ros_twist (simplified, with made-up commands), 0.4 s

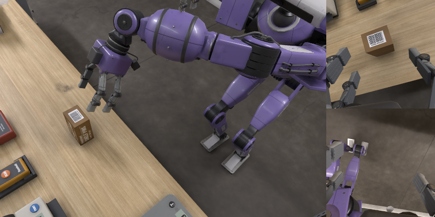R 395 -287 273, 0 0 -100, 0 -100 0, 128. L 800 -183 156, 60 0 -80, -11 -99 -8, 104. Camera 998 308 781, -43 -42 -80, -76 65 8

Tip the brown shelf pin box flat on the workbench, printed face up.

right_twist: {linear: {x: 0.000, y: 0.000, z: 0.000}, angular: {x: 0.00, y: 0.00, z: 0.00}}
right_gripper: {position: 0.128}
left_twist: {linear: {x: 0.043, y: 0.003, z: -0.029}, angular: {x: 0.00, y: -0.09, z: 0.00}}
left_gripper: {position: 0.104}
